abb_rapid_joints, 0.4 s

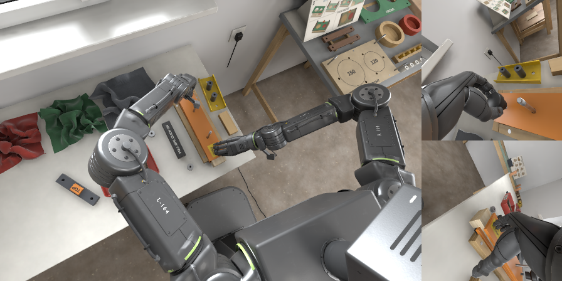R joints 77 42 -116 126 31 -30 7, 369 -22 53, 39 8 -92, -13 99 3, 81, tips 13 -11 103, 15 91 103, 4 90 105, -10 90 102, -24 88 86. L joints 97 23 -125 78 97 -23 10, 611 55 101, 0 0 -100, -71 71 0, 28, tips 13 -19 104, 18 -60 105, 4 -60 105, -10 -55 102, -23 -56 92. Torso joints 791. Base. Camera 244 231 866, 20 -23 -95, -36 -92 15
T_ROB_R: MoveAbsJ [77.0,42.3,-115.7,126.1,30.6,-30.5,7.3], vmax, fine, tool0;
T_ROB_R: g_MoveTo 80.6;
T_ROB_R: Set_thumb [12.6,-10.6,102.8];
T_ROB_R: Set_index [15.4,91.1,103.3];
T_ROB_R: Set_middle [3.6,89.7,105.0];
T_ROB_R: Set_ring [-10.1,90.3,102.2];
T_ROB_R: Set_little [-23.9,87.8,85.8];
T_ROB_L: MoveAbsJ [96.7,23.2,-125.3,78.5,97.3,-22.7,9.8], vmax, fine, tool0;
T_ROB_L: g_MoveTo 28.1;
T_ROB_L: Set_thumb [13.5,-19.3,104.5];
T_ROB_L: Set_index [18.3,-60.1,105.4];
T_ROB_L: Set_middle [3.6,-59.9,105.2];
T_ROB_L: Set_ring [-10.4,-54.7,102.3];
T_ROB_L: Set_little [-22.9,-56.1,91.7];
Set_torso [791.3];
Set_base [0.0,0.0,0.0];

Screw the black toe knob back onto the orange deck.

T_ROB_R: MoveAbsJ [77.1,41.1,-116.1,125.5,31.1,-32.1,7.2], vmax, fine, tool0;
T_ROB_R: g_MoveTo 72.8;
T_ROB_R: Set_thumb [12.7,-9.7,103.7];
T_ROB_R: Set_index [21.9,83.1,106.2];
T_ROB_R: Set_middle [4.2,89.3,105.0];
T_ROB_R: Set_little [-23.2,87.5,86.4];
T_ROB_L: MoveAbsJ [96.6,23.6,-125.1,78.4,97.6,-22.8,9.1], vmax, fine, tool0;
T_ROB_L: g_MoveTo 13.5;
T_ROB_L: Set_thumb [15.3,-36.5,100.3];
T_ROB_L: Set_index [17.5,-49.0,102.6];
T_ROB_L: Set_middle [3.2,-54.7,104.0];
T_ROB_L: Set_ring [-10.4,-54.6,102.4];
T_ROB_L: Set_little [-22.9,-56.8,91.7];
Set_base [0.0,-0.1,0.0];
